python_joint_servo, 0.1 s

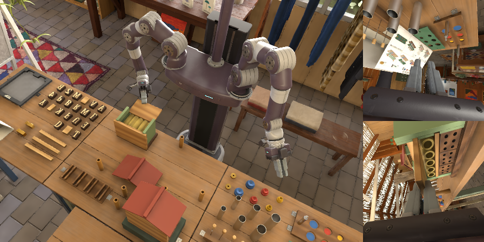R joints 93 67 53 77 -128 -75 -100, 227 -274 122, 79 61 -8, -10 0 -100, 9. L joints 49 8 45 112 0 -36 0, 347 524 282, 50 58 -64, -76 65 1, 14. Torso joints 833. Base. Camera 1071 366 1352, -55 -26 -80, -50 87 6
right.servo_j([1.615, 1.171, 0.919, 1.349, -2.230, -1.307, -1.748])
right.gripper.move(0.009)
left.servo_j([0.862, 0.139, 0.791, 1.961, 0.004, -0.620, -0.009])
left.gripper.move(0.014)
torso.move(0.833)
base.move(0.000, 0.000, 0.000)

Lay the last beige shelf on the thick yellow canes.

right.servo_j([1.611, 1.212, 0.918, 1.318, -2.213, -1.335, -1.776])
right.gripper.move(0.000)
